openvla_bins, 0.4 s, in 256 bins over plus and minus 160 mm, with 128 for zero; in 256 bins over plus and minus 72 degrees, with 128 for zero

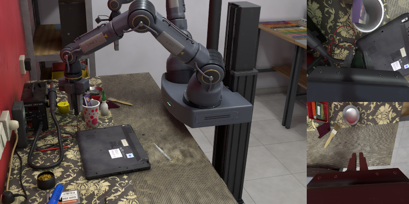R -190 -281 1886, -1 91 40, -24 -39 89, 8. L -310 22 1464, -1 91 41, 95 14 -29, 26. Base. Camera 747, 1 -91 -41

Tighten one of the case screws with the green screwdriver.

128 128 128 128 128 128 20 127 128 128 129 51 93 0 128 128 128
